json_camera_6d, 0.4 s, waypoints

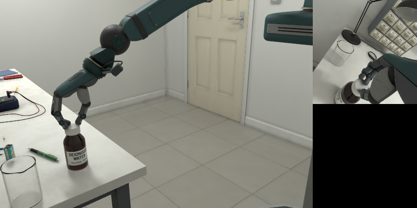R -213 48 732, -2 96 26, -96 5 -27, 13, tips 4 33 121, 24 64 125, 6 59 122. Camera 417, -4 -94 -34
{"arm": {"position": [-0.213, 0.048, 0.732], "rotation": [0.272, 0.260, -0.927, -0.962, 0.049, -0.268], "gripper": 0.013, "thumb": [0.004, 0.033, 0.121], "index": [0.024, 0.064, 0.125], "middle": [0.006, 0.059, 0.122]}}

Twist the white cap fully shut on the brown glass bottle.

{"arm": {"position": [-0.209, 0.078, 0.743], "rotation": [0.077, 0.119, -0.990, -0.997, -0.002, -0.078], "gripper": 0.011, "thumb": [0.016, 0.036, 0.123], "index": [0.023, 0.062, 0.125], "middle": [0.006, 0.060, 0.124]}}
